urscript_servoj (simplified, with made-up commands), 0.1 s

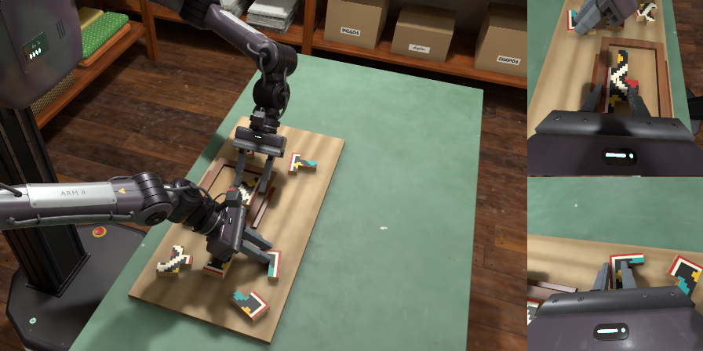R joints 71 43 -103 93 -12 -36 -79, 644 -125 854, 75 18 -63, 23 -97 0, 20. L joints 56 31 -62 71 -67 7 -152, 554 37 864, 0 -67 -74, -100 0 0, 49. Torso joints 738. Base. Camera 829 -714 1668, -22 68 -70, 95 32 2
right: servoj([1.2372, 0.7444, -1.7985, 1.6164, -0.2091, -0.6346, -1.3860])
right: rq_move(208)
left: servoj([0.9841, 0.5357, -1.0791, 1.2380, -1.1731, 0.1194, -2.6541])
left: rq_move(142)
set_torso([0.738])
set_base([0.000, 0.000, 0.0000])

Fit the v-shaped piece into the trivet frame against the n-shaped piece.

right: servoj([1.2567, 0.7637, -1.7766, 1.6504, -0.2535, -0.6439, -1.3687])
right: rq_move(222)
left: servoj([0.9972, 0.5566, -1.0639, 1.2752, -1.1965, 0.1214, -2.6272])
set_base([0.000, 0.000, 0.0002])
